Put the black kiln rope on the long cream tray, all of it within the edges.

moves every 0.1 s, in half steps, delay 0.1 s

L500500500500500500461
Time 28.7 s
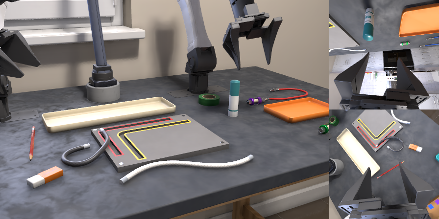C520 R434545426559580507489517402075 L558552468519583447598483509075

L492496484498504500500
L482490460498512502500
L460484420494524504500
L438478380492534508500
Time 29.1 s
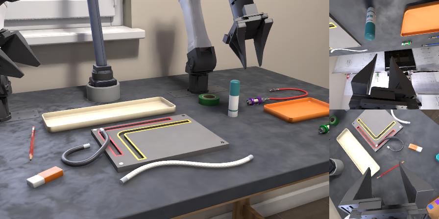C520 R434545426559580507489517402075 L557552466517583447598484506036

L414476354488542510500
L396478342486546512500
L378484344486548514500
L366492350486548514500
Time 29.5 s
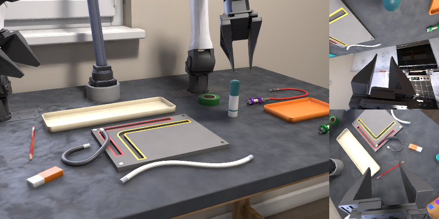C520 R434545426559580507489517402075 L545549446502582443598487484036

L354500362488546516500
L344508372488544516500
L338514384490544516500
L332520396490542516500
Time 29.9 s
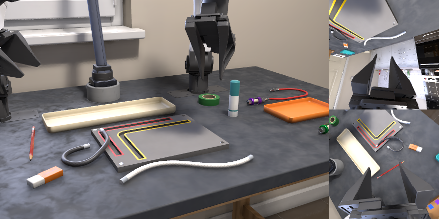C520 R434545426559580507489517402075 L524550426483580442592492461036

L328528408492542516500
L326536422492540516500
L324546434494540516500
L322554444494538516500
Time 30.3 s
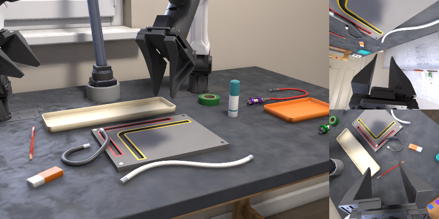C520 R434545426559580507489517402075 L499555413466577446581496442036

L330562454494534514500
L346570464494530514500
L378568474494522512500
L412562478494514510500
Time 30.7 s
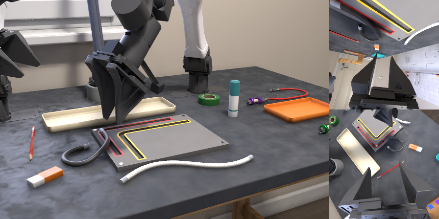C520 R434545426559580507489517402075 L475566408453575453570499428036

L442544482
hold
hold
hold
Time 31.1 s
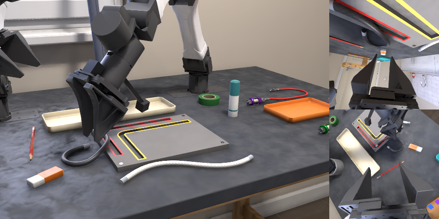C520 R434545426559580507489517402075 L466573406449573455566500425036

L494502492500500502500
L496514484502504500500
L494526476506508498500
L496540478506510496500
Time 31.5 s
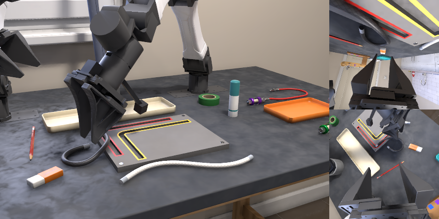C520 R434545426559580507489517402075 L466573404448572454566499425036

L498548486508510496500
L502552498
L502548502
L500538504
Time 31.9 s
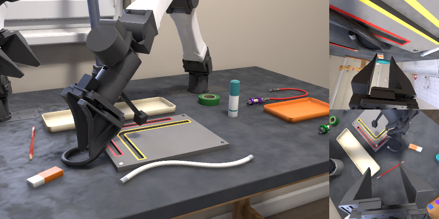C520 R434545426559580507489517402075 L465580401448574457564500423036

L498528500500504500500
hold
L496508494
hold
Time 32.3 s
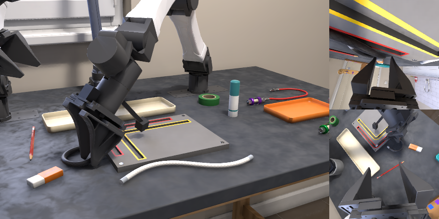C520 R434545426559580507489517402075 L466584402449575459563501423036

L498504498498502500464
L498504498
hold
hold
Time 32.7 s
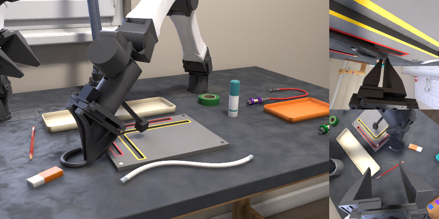C520 R434545426559580507489517402075 L466584401448575459563501423008

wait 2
L498486498
L498464498
L498428498
L500392504500504500500
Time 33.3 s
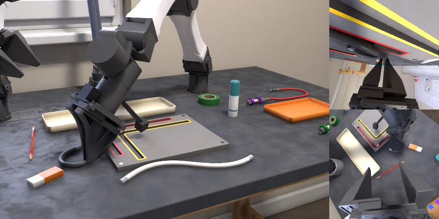C520 R434545426559580507489517402075 L465583401448575458563501423008

L502362512500506500500
L504346528504512498500
L506352558508518496500
L508366592512522494500
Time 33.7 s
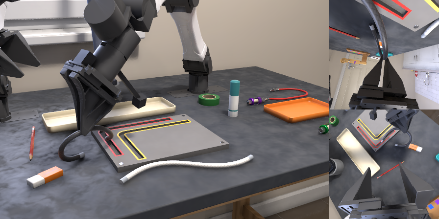C520 R434545426559580507489517402075 L464564398446572455562498422008

L512400636514526494500
L510434668514530492500
L510468684514532494500
L506492686510532496500
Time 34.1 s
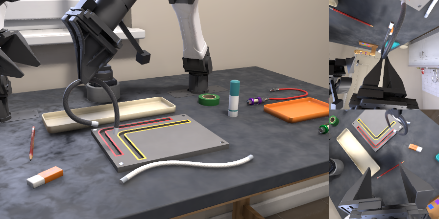C520 R434545426559580507489517402075 L465544412443572461555498416008

L504504680506530498500
L500510674502530500500
L496508654496526502500
L494508634494522502500
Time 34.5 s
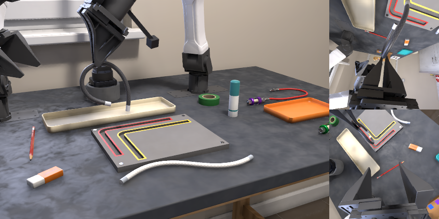C520 R434545426559580507489517402075 L466544441441576475542502409008

L492504608494516504500
L494504584494510502500
L496502560496504502500
L498500540496502502500
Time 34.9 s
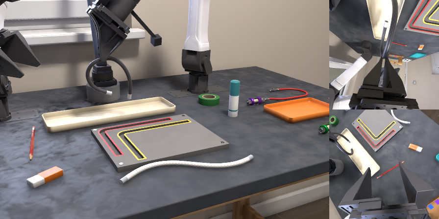C520 R434545426559580507489517402075 L466546461438576481531502405008

L498498522
L498498508
hold
hold
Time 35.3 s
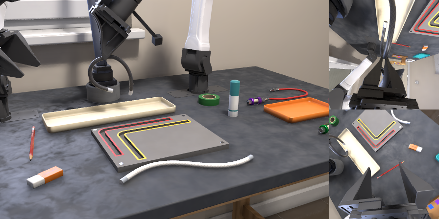C520 R434545426559580507489517402075 L465546467437576482529501404008

hold
hold
hold
hold
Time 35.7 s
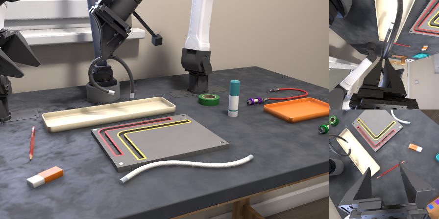C520 R434545426559580507489517402075 L465546467437576482529501404008

hold
hold
hold
hold
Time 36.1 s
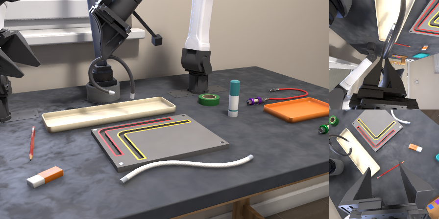C520 R434545426559580507489517402075 L465546467437576482529501404008

hold
hold
hold
hold
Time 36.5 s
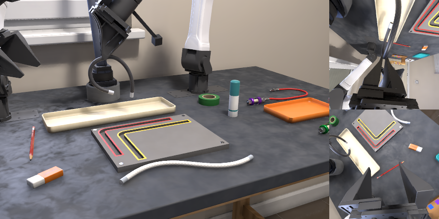C520 R434545426559580507489517402075 L465546467437576482529501404008

hold
hold
hold
hold
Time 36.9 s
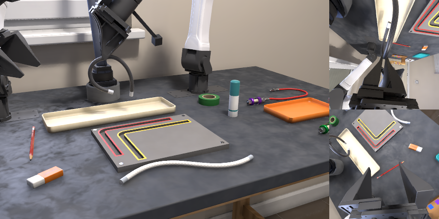C520 R434545426559580507489517402075 L465546467437576482529501404008

hold
hold
hold
hold
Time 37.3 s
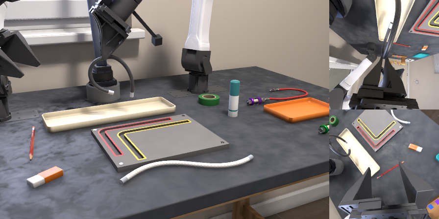C520 R434545426559580507489517402075 L465546467437576482529501404008

hold
hold
hold
hold
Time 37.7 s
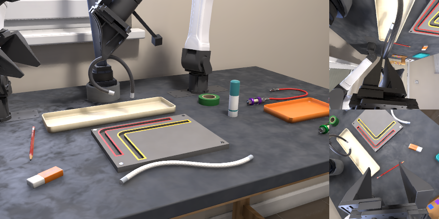C520 R434545426559580507489517402075 L465546467437576482529501404008

hold
hold
hold
hold
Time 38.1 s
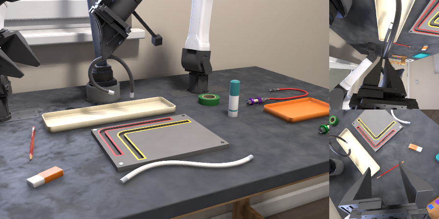C520 R434545426559580507489517402075 L465546467437576482529501404008

hold
hold
hold
hold
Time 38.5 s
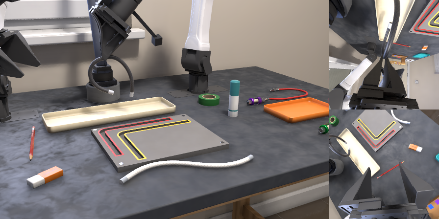C520 R434545426559580507489517402075 L465546467437576482529501404008

hold
hold
L498510506
L498526516
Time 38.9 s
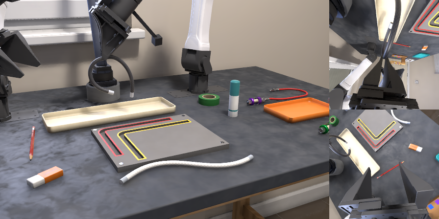C520 R434545426559580507489517402075 L465546467437576482529501404008

L496546528
L492560528498500502500
L480570512496504504500
L468574488496510506500
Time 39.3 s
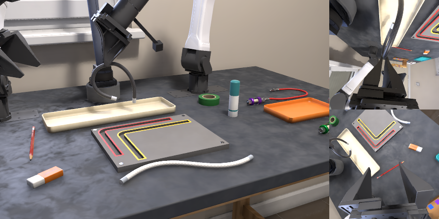C520 R434545426559580507489517402075 L466552472438577484528502404008

L456576456494518508500
L450576430492528510500
L452574416492536512500
L458572412490540512500
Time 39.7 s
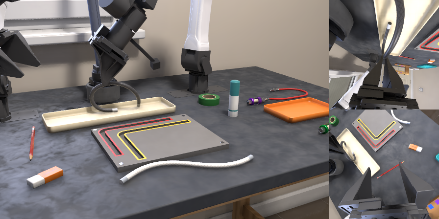C520 R434545426559580507489517402075 L463566470439578488524504403008

L466566422490540514500
L474560438490538512500
L480546458492530512500
L482532472
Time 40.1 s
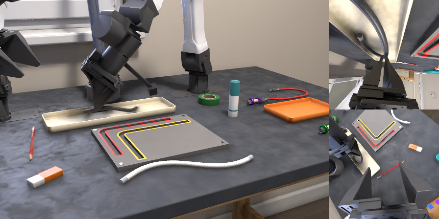C520 R434545426559580507489517402075 L459578458436577497510504401008

L486516484
hold
hold
hold
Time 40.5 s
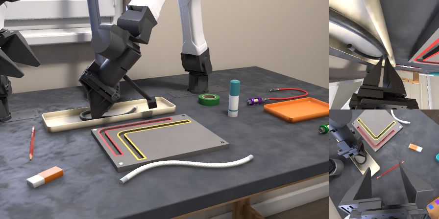C520 R434545426559580507489517402075 L458582455434575501502503400008

hold
L494498496498504502510
L494498496498502502508
hold
